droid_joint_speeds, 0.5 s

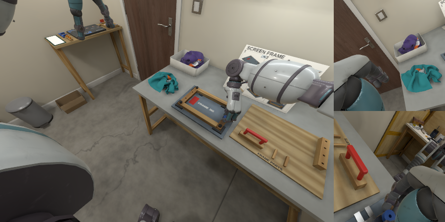R joints 110 23 -101 77 110 -105 -141, 691 -86 67, 0 0 -100, -96 -27 0, 16, tips 21 39 153, 34 75 154, 9 75 155. L joints 37 79 27 119 82 -95 24, 541 518 445, 0 0 -100, -100 0 0, 119, tips 21 13 152, 30 -130 154, 6 -130 154. Torso joints 451. Base. Camera 197 36 601, 55 28 -78, 46 -89 0

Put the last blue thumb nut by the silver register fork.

[-0.11, 0.46, 0.17, 0.29, 0.32, 1.02, 1.71, 0.99, 0.000, 0.000, 0.000, 0.000, 0.000, 0.000, 0.000, 0.000, 0.000, 0.00, -0.01, 0.01, 0.00, 0.00, -0.01, 0.00, 0.00, 0.000, 0.000, 0.000, 0.000, 0.000, 0.000, 0.000, 0.000, 0.000, -0.001, 0.000, 0.000, 0.000]
